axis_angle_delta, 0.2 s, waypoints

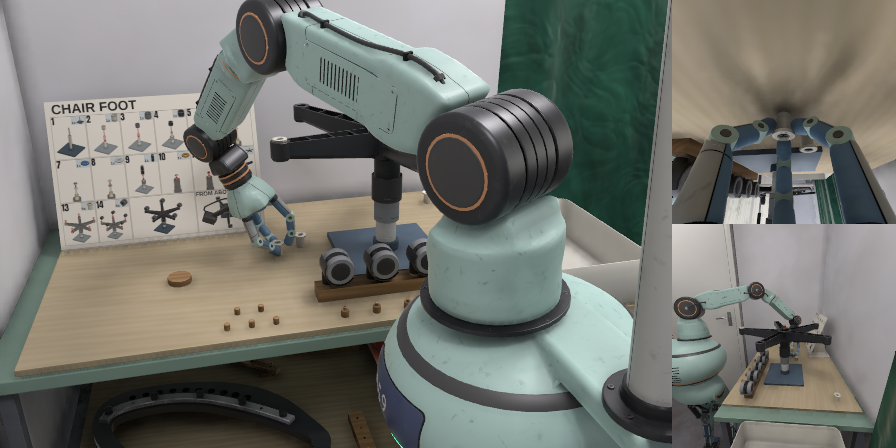R 138 -567 38, -45 7 -89, -58 -78 23, 19, tips 0 -18 146, 14 9 146, -15 8 146. Base. Camera 294 576 581, -21 -89 -40, -97 24 -2

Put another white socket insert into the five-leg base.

gripper: 0.0; thumb: 0.0 0.6 -0.3; index: -0.8 -0.6 -0.4; middle: 0.8 -0.4 -0.4
